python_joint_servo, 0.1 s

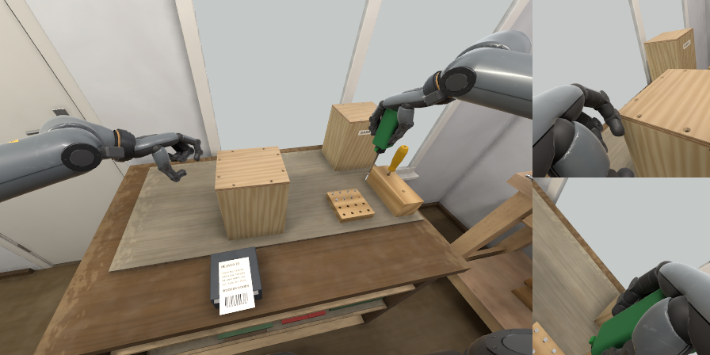R joints 26 112 -15 115 104 -54 11, 545 -388 303, 3 -6 -100, 96 29 1, 35, tips 17 22 123, 26 73 125, 6 74 124, -15 73 121. L joints 60 92 -54 128 105 -31 20, 539 126 253, -2 -46 -89, -82 52 -25, 20, tips 17 -21 108, 26 -72 109, 6 -44 75, -13 -40 67. Torso joints 634. Base. Head -8 43. Camera 133 -12 574, 73 -10 -68, -14 -99 0
right.servo_j([0.448, 1.947, -0.255, 2.013, 1.807, -0.947, 0.185])
right.gripper.move(0.035)
right.move_thumb(0.017, 0.022, 0.123)
right.move_index(0.026, 0.073, 0.125)
right.move_middle(0.006, 0.074, 0.124)
right.move_ring(-0.015, 0.073, 0.121)
left.servo_j([1.053, 1.601, -0.945, 2.230, 1.836, -0.542, 0.356])
left.gripper.move(0.020)
left.move_thumb(0.017, -0.021, 0.108)
left.move_index(0.026, -0.072, 0.109)
left.move_middle(0.006, -0.044, 0.075)
left.move_ring(-0.013, -0.040, 0.067)
torso.move(0.634)
base.move(0.000, 0.000, 0.000)
head.move(-0.137, 0.749)

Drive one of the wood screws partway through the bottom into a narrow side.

right.servo_j([0.594, 1.809, -0.191, 1.980, 1.746, -1.192, 0.238])
right.gripper.move(0.021)
right.move_thumb(0.023, 0.068, 0.102)
right.move_index(0.024, 0.044, 0.115)
right.move_middle(0.006, 0.058, 0.119)
right.move_ring(-0.014, 0.067, 0.119)
left.move_index(0.026, -0.071, 0.109)
left.move_ring(-0.013, -0.040, 0.066)
